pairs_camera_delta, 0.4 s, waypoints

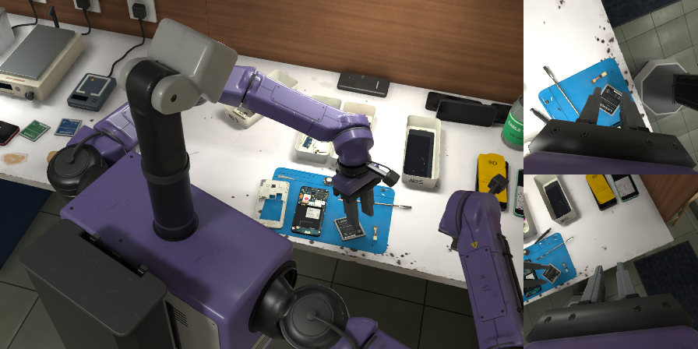R 392 118 1211, 25 25 93, 86 38 -33, 24. L 216 88 1385, 17 80 58, -77 48 -43, 35. Base. Camera 1165, 0 -66 -75

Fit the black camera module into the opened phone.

R: position x=+0 y=+0 z=+0 | L: position x=+30 y=+15 z=+5 rotation rx=+0.0 ry=+22.1 rz=+24.2 grip=-10 | base forward=+0 left=+0 turn_left=+0.0
